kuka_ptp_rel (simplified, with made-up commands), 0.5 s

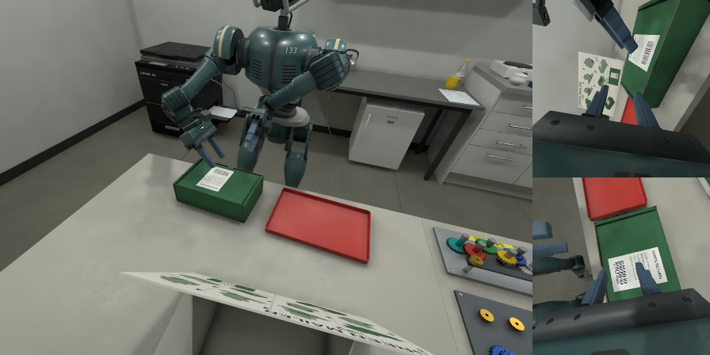R joints 51 25 -39 91 76 -90 -40, 511 -64 931, 4 58 -82, 100 -6 0, 49. L joints 102 1 -127 129 24 -107 47, 419 14 953, 95 -2 -30, -30 2 -95, 44. Torso joints 369. Base. Camera 1085 251 1387, -75 -19 -63, -29 95 6

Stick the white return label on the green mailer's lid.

R: PTP_REL {A1 -1.95, A2 11.96, A3 8.12, A4 6.58, A5 9.22, A6 -6.03, A7 -2.58}
R: GRIP(59.6)
L: PTP_REL {A1 2.19, A2 4.19, A3 -0.87, A4 5.60, A5 -1.00, A6 -0.87, A7 0.42}
L: GRIP(60.4)
